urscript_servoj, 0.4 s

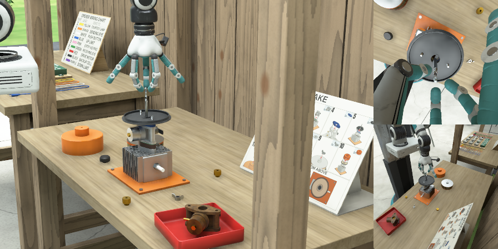R joints 6 14 126 0 40 101, 473 -42 1027, 1 0 -100, -29 -96 0, 30, tips 0 -24 147, 105 -34 136, 14 18 147, -13 18 146, -108 -35 133. Torso joints 762. Base. Camera 31 -1671 1395, 32 91 -28, 94 -33 0
servoj([0.1042, 0.2358, 2.2025, 0.0002, 0.6923, 1.7659])
rq_move(206)
set_thumb([0.000, -0.024, 0.147])
set_index([0.105, -0.034, 0.136])
set_middle([0.014, 0.018, 0.147])
set_ring([-0.013, 0.018, 0.146])
set_little([-0.108, -0.035, 0.133])
set_torso([0.762])
set_base([0.000, 0.000, 0.0000])

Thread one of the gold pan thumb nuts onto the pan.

servoj([0.2047, 0.0838, 2.3648, 0.0016, 0.6899, 1.1842])
rq_move(201)
set_thumb([0.000, -0.025, 0.147])
set_index([0.113, -0.037, 0.129])
set_middle([0.015, 0.020, 0.147])
set_ring([-0.014, 0.020, 0.147])
set_little([-0.112, -0.036, 0.129])
set_base([0.000, 0.000, -0.0002])
